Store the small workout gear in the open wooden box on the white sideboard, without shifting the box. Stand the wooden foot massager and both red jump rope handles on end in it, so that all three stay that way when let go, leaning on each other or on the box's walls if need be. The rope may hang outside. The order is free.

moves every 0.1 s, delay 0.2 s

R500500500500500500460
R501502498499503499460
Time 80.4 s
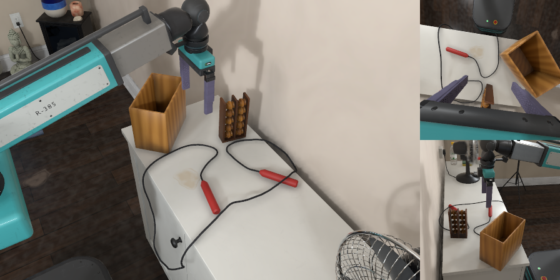C543 R485668478500600500449500586128e465603464

R503505494499507497460
R505508490498510496500
R507509487497513494460
R508511486497515493471
R507512485497516493500
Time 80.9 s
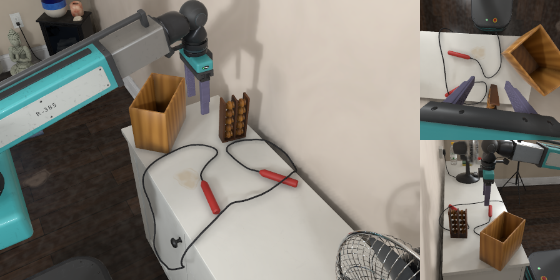C543 R487671475506600497462505592085e463606463

R508512484497516493500
R508512485497517492500
R508512485497517492500
R507512485497517493500
R507512486497517493500
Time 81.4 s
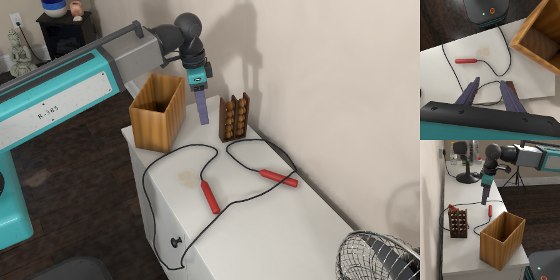C543 R491677467517598488492513599060e459612460

R507511486497517492500
R507511486497516492500
R507511486496516493500
R507510487496516493500
R507510488496517492500
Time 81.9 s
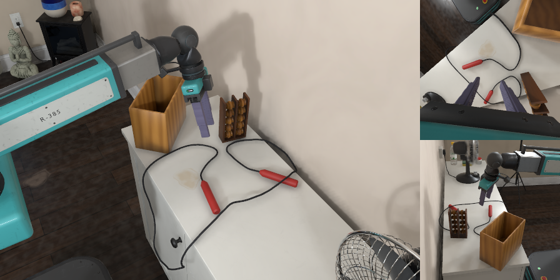C543 R495683459524594476525518595060e458620461

R506510487496517492500
R505511487496516492500
R504511488496516493500
R503511489496517493500
R502512489496517493500
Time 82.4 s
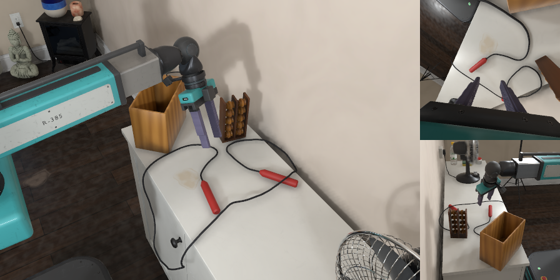C543 R498689452527588462555518582060e458628464

R500512488496517493500
R498512488496517493500
R498512489496517493500
R497513489496516493500
R496514490496516493500
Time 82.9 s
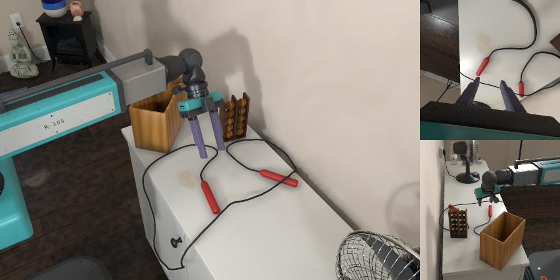C543 R498695446524581447580515559060e461637468

R495513490496516493500
R494513490496516494500
R494512491496514494500
R495511492497513495500
R495509493497511495500
